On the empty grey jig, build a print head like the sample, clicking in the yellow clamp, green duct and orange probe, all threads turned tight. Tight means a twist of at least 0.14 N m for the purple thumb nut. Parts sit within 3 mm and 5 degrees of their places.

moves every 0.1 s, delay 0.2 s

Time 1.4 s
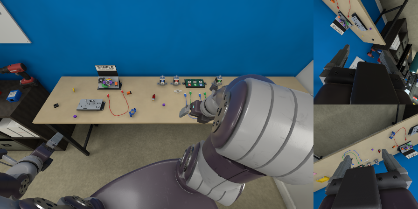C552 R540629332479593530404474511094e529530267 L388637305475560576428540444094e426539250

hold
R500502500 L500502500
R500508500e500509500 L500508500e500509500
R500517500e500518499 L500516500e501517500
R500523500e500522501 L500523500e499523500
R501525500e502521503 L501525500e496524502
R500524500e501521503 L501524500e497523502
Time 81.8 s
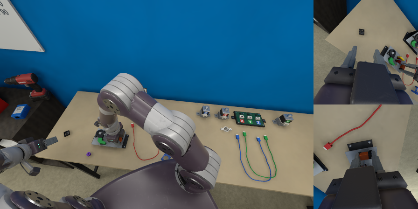C552 R449680326500600500488500401035e479563308 L372654314497578562592478532052e411554259

hold
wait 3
R501498499500500500510
R501498499500500500508
hold
hold
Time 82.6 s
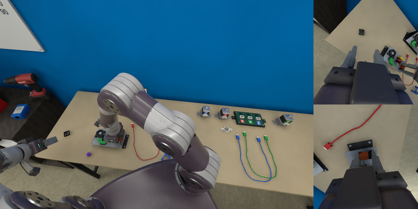C552 R449680325499600501488500401045e480563307 L372654314497578562592478532052e411554258

R501497500
R501492500
R502488499
R502488499
R501492499
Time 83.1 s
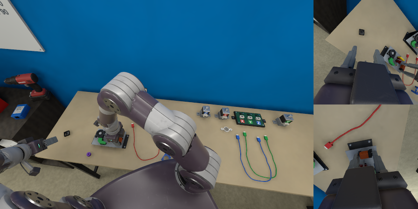C552 R449678325500600500488500401043e481561307 L372654314497578562592478532052e412554258

R500496500
hold
hold
hold
R502490499
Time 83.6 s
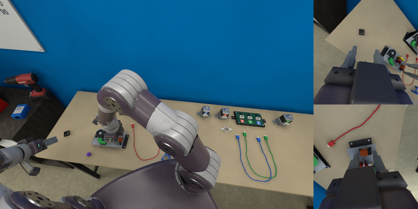C552 R449675325500600500488500401043e482559306 L372654314497578562592478532052e411554258

R504480500500501501500
R513471506499503502500
R525466513499506504500
R539473521499511507500
R549484527499515510500
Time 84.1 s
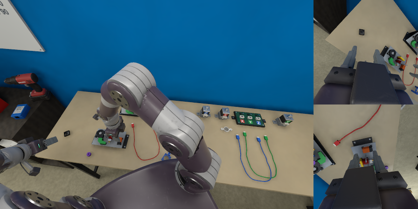C552 R454664329496600500483499401043e491550305 L373654314497578563592478532052e412554259

R553491530499517512500
R554493531500518512500
R554495532502519512500
R555496532504519512500
R556496533505519512500
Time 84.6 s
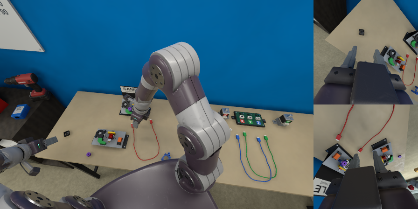C552 R481658344474597504454491412043e514543310 L372654314497578562592478532052e411554258

R557497534506519511500
R556497534507520510500
R557496534508520510500
R557496534509519510500
R556495534509518509500
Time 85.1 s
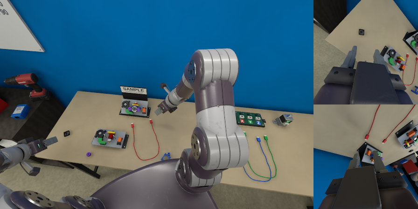C552 R511656363459587526428486432043e534547310 L372654314497578562592478532052e411554258

R552495531508515506500
R545496525506512502500
R533497518504508500500
R520497511503504500500
R509498505502502500500
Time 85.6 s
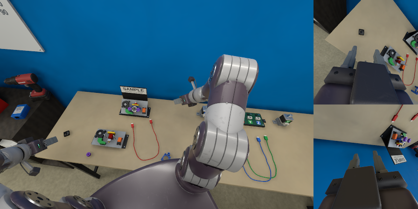C552 R535654377459579546415485450043e546552313 L372653314497578562592478532052e411554258

R503499500
hold
hold
hold
hold
hold
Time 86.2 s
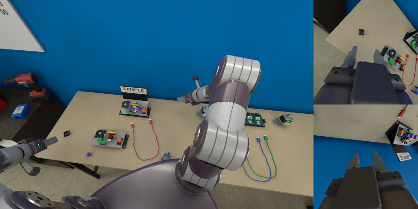C552 R538654379460578548414486451043e547553313 L372654314497578562592478532052e411554258

R499500499
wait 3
B500501495
B502504482
B504508464
B506511450
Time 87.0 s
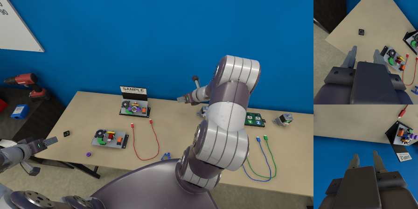C552 R537654379460578548414486451043e547553313 L372653314497578562592478532052e410554259

R499499500 B506513443
B506512443
B506511450
B504508464
B502504482
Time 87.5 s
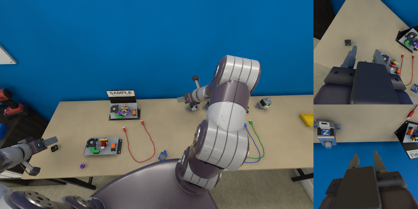C552 R538654379460578548414486451043e548553312 L372654314497578562592478532052e411554260

hold
hold
hold
hold
hold
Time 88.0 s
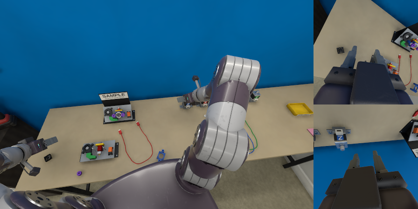C552 R538654379460578548414486451043e547553313 L372653314497578562592478532052e411554258

L509501502499503500530
L521502505498506500500
L537503509497510499500
L551505512495516499500
L560505511493524501500
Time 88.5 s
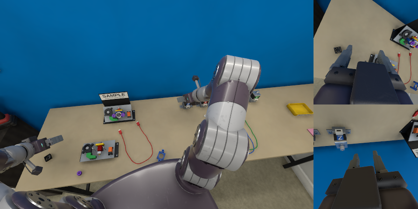C552 R538654379460578548414486451043e548553313 L378654316500579561594479527082e414553260

L565505509492530504500
L566504507492533505500
L567503504491535504500
L566504502491535504500
L565503501492535504500
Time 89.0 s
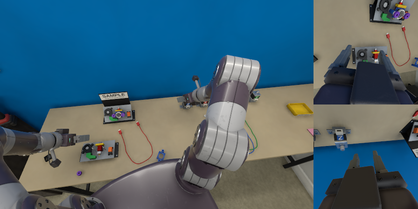C552 R538654379460578548414486451043e547553313 L412657321522588542597486481082e425549268

L565503498492536504500
L565503496492536504500
L564503495493535504500
L563503494494535504500
L562504494497535506500
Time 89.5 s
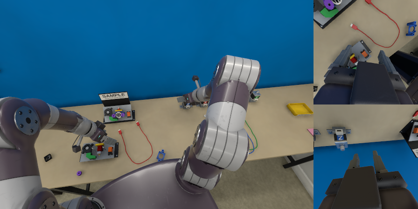C552 R538654379460578548414486451043e547553313 L451660321529595506562486423082e439548279

L561505493501535508500
L561507492505535509500
L560509490506534508500
L558512487506533507500
L554515484506531507500
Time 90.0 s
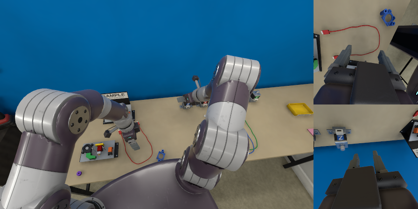C552 R537654379460578548414486451043e547553313 L481663318513599493509492401082e462552283

L545519480505524505500
L534522477504516503500
L519519481503510501500
L507513487501506500500
L501507493
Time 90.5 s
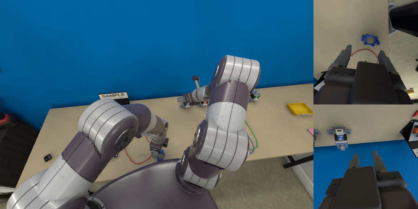C552 R537654379460578548414486451043e546553313 L505673309500600499466499406082e480559280

L500502497
hold
hold
hold
hold
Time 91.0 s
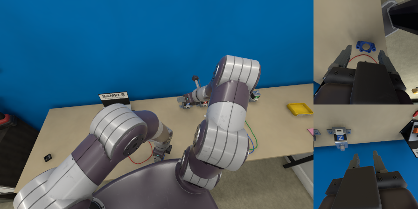C552 R537654379460578548414486451043e547553313 L506676307500600500463500407082e481560280

L498499499
L497499499
hold
L499500499
hold
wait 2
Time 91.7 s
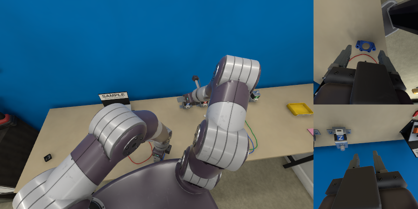C552 R537654379460578548414486451043e547553313 L505676307500600500463500407082e481560280

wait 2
L500503498501500500500
L501507498
L501511498
L500513499
L499511499
L499509499
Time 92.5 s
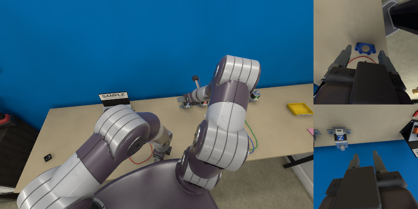C552 R537654379460578548414486451043e547553313 L506681306500600500463500407082e483563282

L499505499
hold
hold
L499499499500500500460
L499499499500500500460
L500500499500500500460
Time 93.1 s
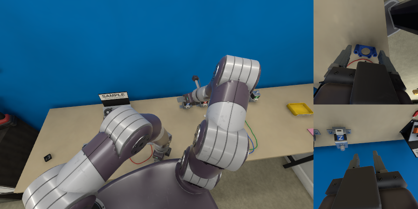C552 R537654379460578548414486451043e547553313 L506683306500600500463500407077e484565283

L500500499500500500490
L499498499500500500490
L499492499500499500490
L496483499500497500500
L482475500500489500500
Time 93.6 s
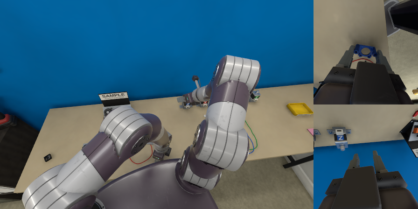C552 R537654379460578548414486451043e547553313 L506682306500600500463500407067e483564282

L465470502500479500500
L453471504500468500500
L447476504500460501500
L445480504500457501500
L444482504500456501500
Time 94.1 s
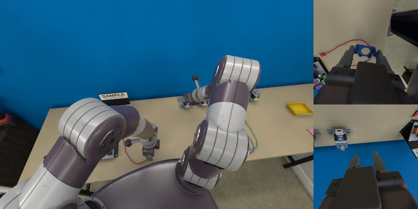C552 R537654379460578548414486451043e547553313 L487668308501600500509500400067e468551278

L443484504499455501500
L442486504499455502500
L441488504500456502500
L441490504500456501500
L440492504500455501500
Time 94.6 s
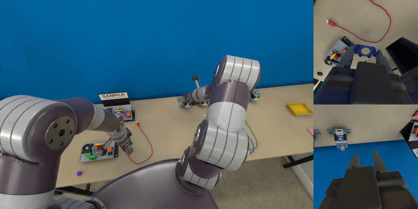C552 R537654379460578548414486451043e547553313 L456660310501600500580499440067e450544274

L441495504499457502500
L447500504499466502500
L455505503500476502500
L470509501500485501500
L484510500500491501500
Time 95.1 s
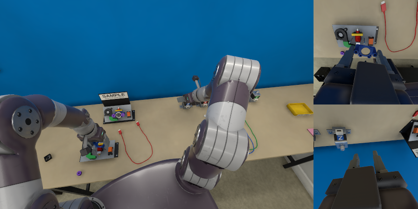C552 R538654379460578548414486451043e547553313 L427659313501600500600499505067e437545275

L494506500
hold
L500500498
hold
hold
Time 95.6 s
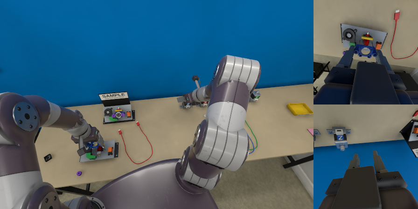C552 R538654379460578548414486451043e547553313 L423662313500600500599500512067e434547277

hold
hold
L500499499
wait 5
L500500498
L501501497
L501502498501500500500
L501502499
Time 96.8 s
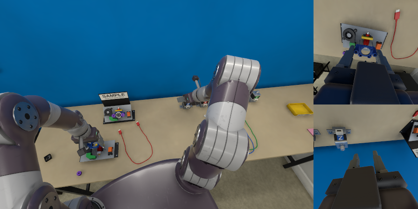C552 R538654379460578548414486451043e547553313 L423662313500600500599500512067e434547277

L500503498
L500504498
L500504499
L500504499
L500505499
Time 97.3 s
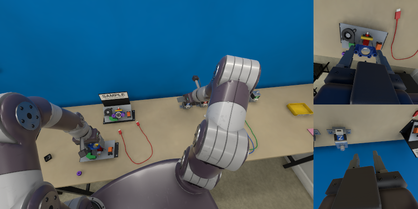C552 R538654379460578548414486451043e547553313 L424664313500600501599500512067e434548278

L500505499
L499504499
L499504499
L500504498
L500504498
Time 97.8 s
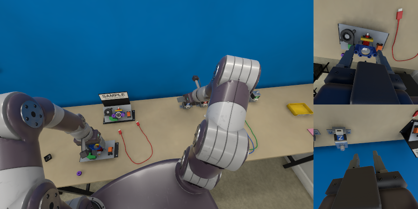C552 R538654379460578548414486451043e547553313 L423667313500600501599500512067e433550280

L500504499
L500504499
L500504499
L500504499
L500505499
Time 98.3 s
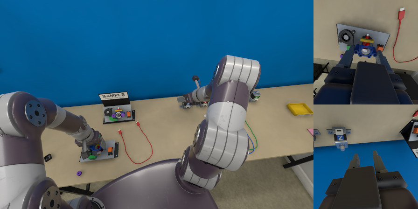C552 R538654379460578548414486451043e547553313 L424670313500600501599500512067e433551282

L500505498
L499504499
L499504499
L500504499
L500504498
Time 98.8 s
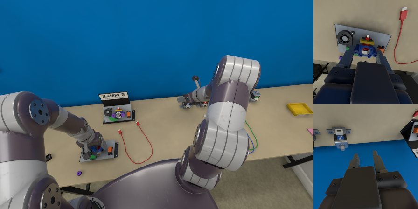C552 R538654379460578548414486451043e547553313 L423673313500600501599500512067e432553284

L500504498
L500504499
L500504499
L500503499
L500503499
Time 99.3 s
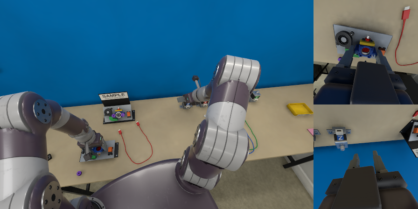C552 R538654379460578548414486451043e547553313 L424675313500600501599500512067e432555285

L500502499
L500499499
hold
hold
hold
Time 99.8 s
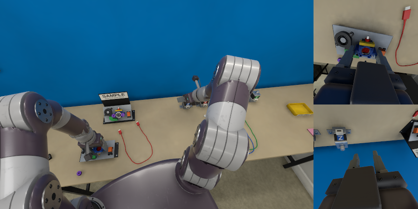C552 R538654379460578548414486451043e547553313 L424676313500600501599500512067e432555286

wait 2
L500499498500500500510
L500500498500500500508
hold
L499499499
L499498499
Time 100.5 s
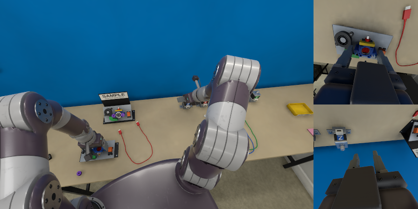C552 R538654379460578548414486451043e547553313 L424676313500600501599500512075e432555286

L500491499
L500482499
L500479499
L500482499
L500489499
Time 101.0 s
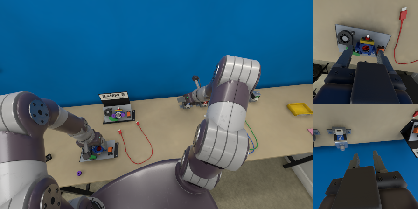C552 R538654379460578548414486451043e547553313 L424670313500600501599500512075e433551282

hold
hold
hold
L492494500500502501470
L482489501499505503500
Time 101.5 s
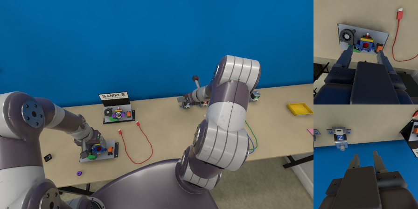C552 R538654379460578548414486451043e547553313 L424667313500600501599500512075e433550280

L464490503497511507500
L447493504495518511500
L436497503491523514500
L432501501487526515500
L431506498483527513500
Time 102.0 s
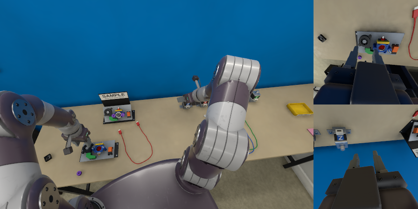C552 R538654379460578548414486451043e547553313 L401663314485599494598515486045e427551281

L432511495479527511500
L435517492477525509500
L439522488476523507500
L449526485478520505500
L461527484482515503500
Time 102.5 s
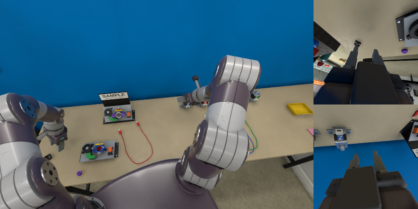C552 R538654379460578548414486451043e547553313 L365671311461587470576513437045e412567292

L475521487488509501500
L487515490493505501500
L495508495
L499502498
hold
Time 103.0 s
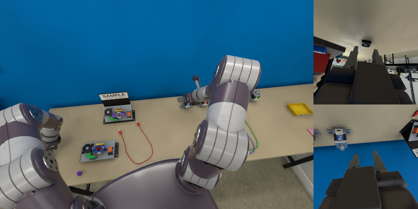C552 R538654379460578548414486451043e548553313 L353681306454579460565500424045e405580296

L501499499500500500500
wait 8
L501499499
hold
hold
hold
L497502498
L495505497
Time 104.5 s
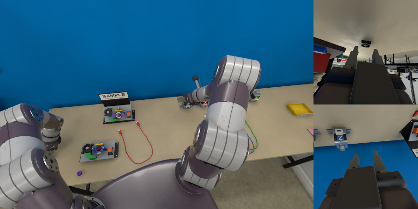C552 R538654379460578548414486451043e547553313 L353681306454579460565500424045e405580296

L494507495
L495508494
L496507495
L496505496
L498503497
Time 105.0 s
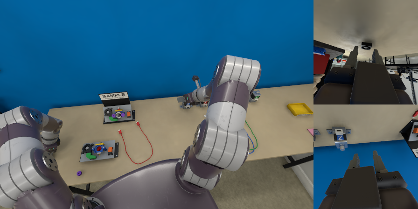C552 R538654379460578548414486451043e548553313 L350685304454579460565500424045e402584296

hold
hold
hold
L500499500500500500460
L500499500500500500460
L500499499500500500467
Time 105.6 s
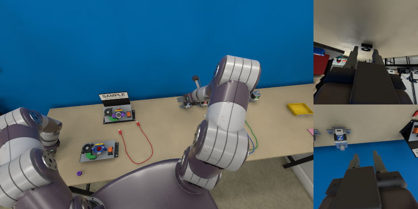C552 R538654379460578548414486451043e547553313 L350686304454579460565500424029e402584296

hold
L501494499
L502486499
L511477500500502500500
L528469502499506499500
L544467504498509498500
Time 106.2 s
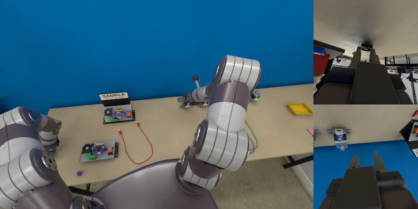C552 R538654379460578548414486451043e548553313 L351682303454579460565500424028e404579295

L554470505497511498500
L558475506497513498500
L560479506498514498500
L561483506498514498500
L561485506499514499500
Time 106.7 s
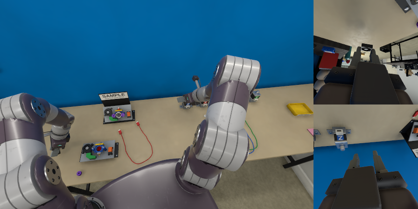C552 R538654379460578548414486451043e547553313 L377666307447579468548496412028e424561292

L562489506500515500500
L563493507501516500500
L557501506502514499500
L546511505503510499500
L530517503503506500500
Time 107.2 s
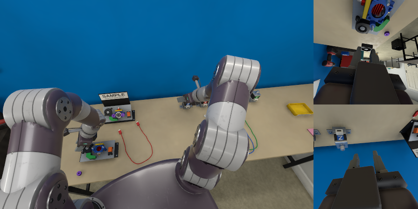C552 R537654379460578548414486451043e547553313 L410660311440578485521497402028e447555289

L513518501
L502513499
L499506499
hold
hold
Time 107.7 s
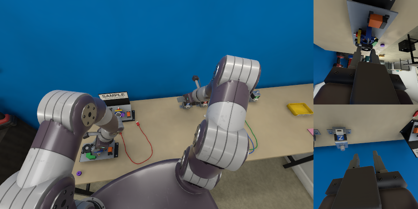C552 R537654379460578548414486451043e547553313 L421668313439579491513500401028e453560291

hold
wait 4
L499499498
hold
hold
hold
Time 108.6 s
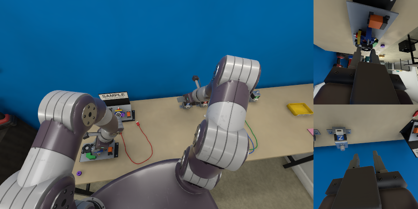C552 R537654379460578548414486451043e547553313 L421668313439579492513500401028e453560291

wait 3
L500500499
L500502499501501500500
L500503499
L500503499501501500500
L500502499
L500502499
L500503499
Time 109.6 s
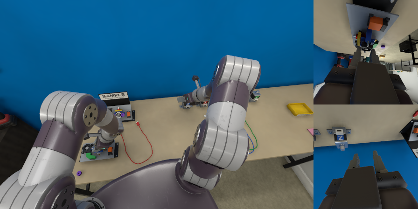C552 R537654379460578548414486451043e547553313 L421670313439579493512501401028e453561292

L499504499
L499504499
L499503499
L500503499
L500503498
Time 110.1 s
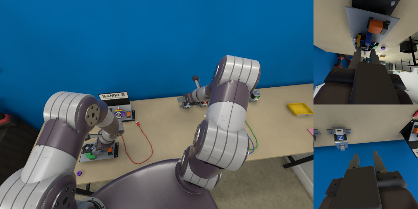C552 R537654379460578548414486451043e547553313 L421672313439579493512501401028e453562293

L499499499
hold
hold
hold
L500499498
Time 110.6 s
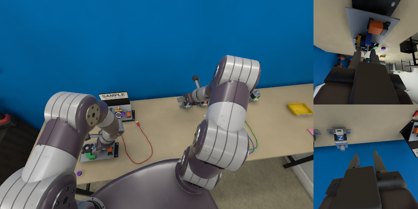C552 R537654379460578548414486451043e547553313 L421672313439579493512501401028e453562293

hold
L500500498501500500510
L500500499501500500508
hold
hold
